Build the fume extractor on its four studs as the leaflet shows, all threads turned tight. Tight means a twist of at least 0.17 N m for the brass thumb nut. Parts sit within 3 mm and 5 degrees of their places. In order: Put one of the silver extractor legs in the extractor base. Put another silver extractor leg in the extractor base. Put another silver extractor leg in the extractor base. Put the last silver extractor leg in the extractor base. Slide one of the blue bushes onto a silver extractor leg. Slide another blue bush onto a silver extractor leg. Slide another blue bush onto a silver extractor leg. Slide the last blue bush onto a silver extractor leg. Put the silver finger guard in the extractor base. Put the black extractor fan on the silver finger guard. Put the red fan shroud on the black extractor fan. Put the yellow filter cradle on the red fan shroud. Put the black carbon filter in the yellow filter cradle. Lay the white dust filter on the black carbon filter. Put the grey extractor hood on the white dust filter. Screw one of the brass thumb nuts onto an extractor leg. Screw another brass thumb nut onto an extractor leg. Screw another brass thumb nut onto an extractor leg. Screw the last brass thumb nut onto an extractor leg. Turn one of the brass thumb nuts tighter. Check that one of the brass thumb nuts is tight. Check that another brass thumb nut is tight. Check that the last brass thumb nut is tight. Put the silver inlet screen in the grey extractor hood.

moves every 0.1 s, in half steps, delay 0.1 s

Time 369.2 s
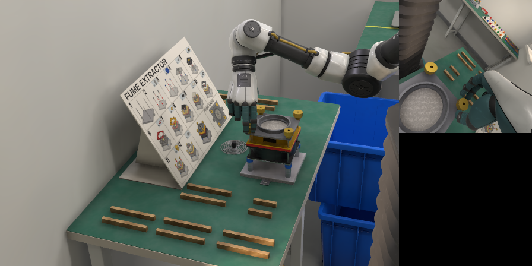C530 R523683575500600500490500400024t515527625i523567625m506566625r490540566l478539560e595651575

Rt499500500i500496500m500496500
Ri500496500m500495500
Ri500495500m501500500
Ri500495500
Rt500503499i500499500m500498499
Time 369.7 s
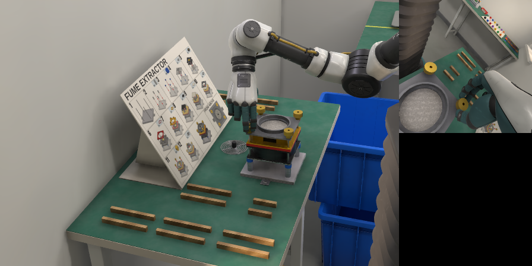C530 R523683575500600500490500400020t515527625i524561626m507563626r490540566l478539560e595651575

Rt501515496i499495498m499492497r500500499l500501498
Rt502523493i498491497m499489496r500500497l501500497
Ri498490496m499489496l501501497
Rr500500497l501501497
Ri499490496r500500497
R500498498500512502500m500489495l500500498
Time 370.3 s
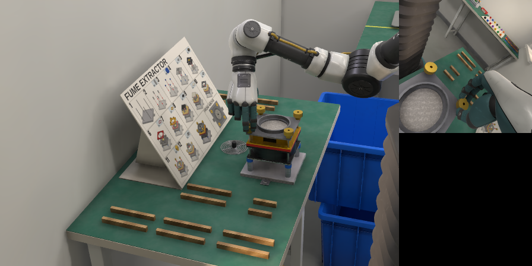C530 R523683575500600500490500400016t516530624i523561625m505561625r490540562l479540556e595651575

R500498498500550500500t501521493r500500497l500500498
R502496498500574500500l500500498
R502496498500554500500t501524491i498489496m500487494r500501497l500501498
Rt505527490i498489496m499484493l500501498
Rt508528489i497489496m499482492l500501498
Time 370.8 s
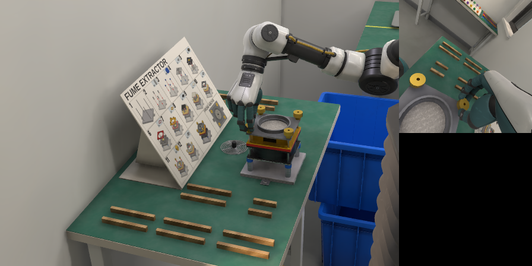C530 R523684575500600500454500411015t511531624i524558624m507563626r490541558l478541552e606653579

Rr500501498
R498496498500502502500l500501499
R498496498500520502500t508528489r499501499
R498496498500544500500
R498498498500560500500t510528489r499502499
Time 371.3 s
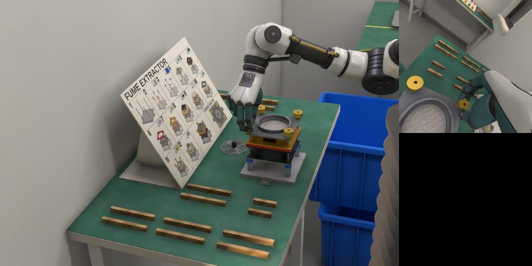C530 R523684574500600500442500418015t510531624i523558624m508563626r490542556l478542551e610653581

R496498501502564500500
R496496501502566500500t513528489m497481491
R494498501502568502500
R494498501500568502500t517528489m497480490
R494496503500568502500
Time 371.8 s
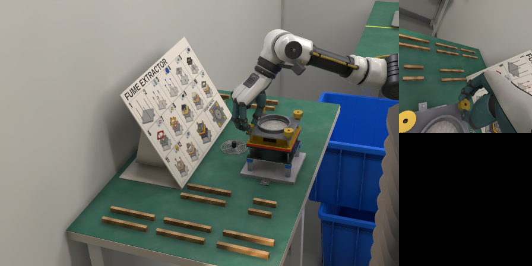C530 R523684574500600499408500461013t504532623i523555623m508564626r489543556l478542551e620658577

R493496505502570500500t522529489i498494498m497479490
R492496510504568499500t510527488i499496498m498478489
R498498511504550497500t495516493i499492497m499482493
R505498507t493509496
R509498505502508500500
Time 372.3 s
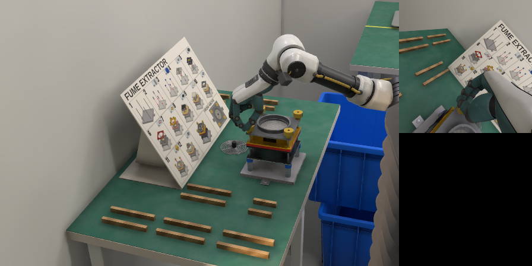C530 R521683574500600499400500505000t527549618i523555624m505558625r489543556l478542551e619665563

Rt492511495i498489496m500485493
hold
R509496505t495509496i498489495m500486493
R509486505t493499501i500497498m499494496r500498502l500500501
R509478505t491482505i501509500m500506499r501498506l501498505
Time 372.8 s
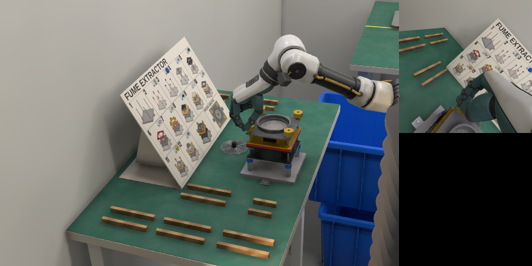C530 R521683574499600500400499506000t527550618i523557625m507558625r490543556l478542551e619665563

R508476501t489472507i501514501m500513500r501497508
R506480497t490475505i501513501m500515501r500499508
hold
Rm499503500r500500502l500500502
Rr500500501
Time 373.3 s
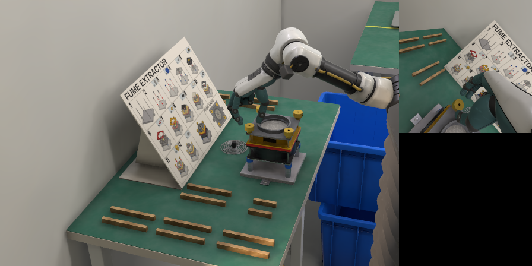C530 R523679575500600500400500506033t515523624i524571625m506572625r490540565l479540556e618664564

hold
Rl500500502
hold
R502490498500496500500t500499500i500501500m500501500
R504470497500482500500l500499501
R508454497500466500500
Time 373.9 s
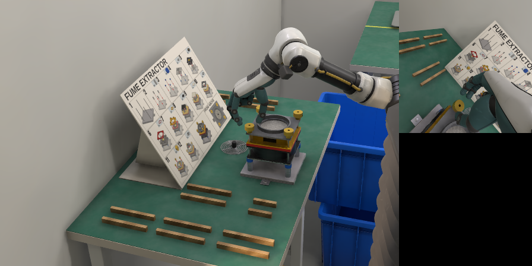C530 R523678574500600500400500504034t515522624i524571625m506572625r490540566l478540559e618663568

R511456496500450500500
R513468494500448500500
R509482494500468500500
R503492495500488500500
Rl501500500
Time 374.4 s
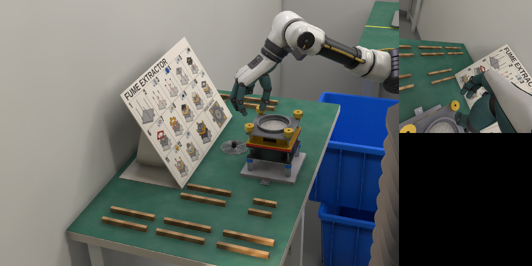C530 R525671574500600500404500471036t515522624i524572625m506573625r490540566l478539560e621653582

hold
hold
hold
hold
R498500498
